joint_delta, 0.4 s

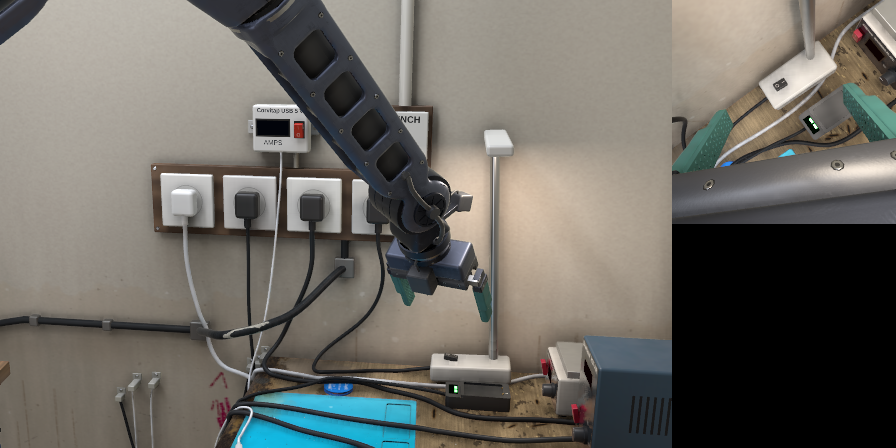R joints -3 47 31 95 -8 14 -30, 911 349 897, 31 48 -82, 84 -54 0, 110. Camera 737 -667 1263, 1 97 -24, 100 -1 1

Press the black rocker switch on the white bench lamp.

done
